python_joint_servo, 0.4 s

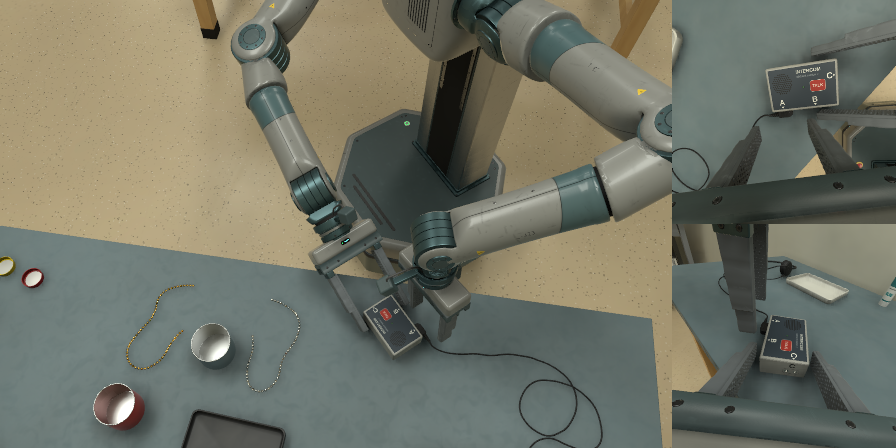R joints 73 -20 -92 63 -88 25 -21, 505 499 22, -4 88 -47, 100 4 0, 82. L joints -17 115 -1 115 98 -67 31, 445 562 56, -1 12 -99, 4 -99 -12, 70. Torso joints 633. Camera 751 792 1089, -22 -41 -88, -86 51 -2
right.servo_j([1.268, -0.350, -1.614, 1.094, -1.537, 0.436, -0.360])
right.gripper.move(0.082)
left.servo_j([-0.299, 2.002, -0.014, 2.014, 1.708, -1.164, 0.538])
left.gripper.move(0.070)
torso.move(0.633)

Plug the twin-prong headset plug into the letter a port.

right.servo_j([1.375, -0.211, -1.630, 1.328, -1.626, 0.428, -0.146])
left.servo_j([-0.414, 2.054, 0.123, 1.918, 1.822, -1.160, 0.480])
left.gripper.move(0.110)
